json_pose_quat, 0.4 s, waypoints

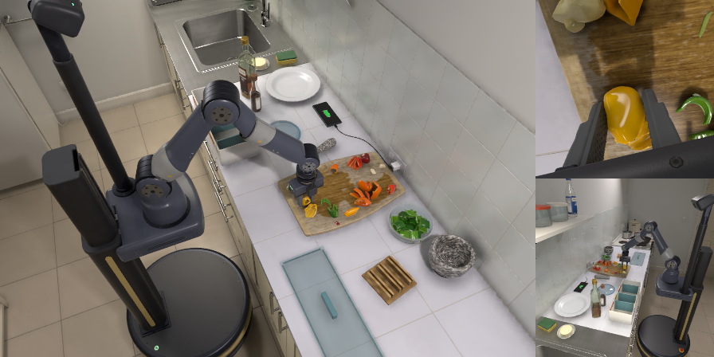R 521 -142 44, 1 0 -100, 99 10 1, 35. Base. Camera 118 -925 1226, 21 60 -77, 93 -37 -4
{"arm": {"position": [0.521, -0.142, 0.044], "rotation": [0.003, 0.670, 0.742, 0.001], "gripper": 0.035}, "base": [0.000, 0.000, 0.000]}

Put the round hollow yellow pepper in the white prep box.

{"arm": {"position": [0.520, -0.141, 0.130], "rotation": [0.003, 0.670, 0.742, 0.002], "gripper": 0.031}}
